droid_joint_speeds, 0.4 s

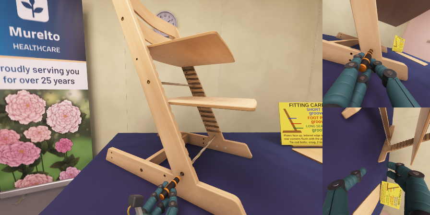R joints 1 91 -14 119 35 -17 51, 484 -388 223, 83 25 -49, 47 15 87, 46, tips 0 -32 145, 12 31 147, -12 32 146. L joints 36 30 -68 87 102 41 46, 522 4 89, 88 -48 5, -48 -84 25, 0, tips 0 -9 148, 12 -36 158, -12 -13 157. Torso joints 484. Base. Head 5 7. Camera 199 9 364, 99 9 -12, 9 -100 0

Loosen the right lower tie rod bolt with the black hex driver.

[-0.01, 0.00, 0.02, 0.01, 0.00, 0.00, 0.01, 0.63, 0.000, 0.000, 0.000, 0.000, 0.000, 0.000, 0.000, 0.000, 0.000, -0.04, 0.00, 0.08, 0.07, 0.08, -0.03, 0.53, 1.00, 0.000, 0.002, 0.002, 0.000, 0.000, 0.000, 0.000, -0.009, 0.000, -0.001, 0.000, 0.000, 0.000, 0.00, 0.00]
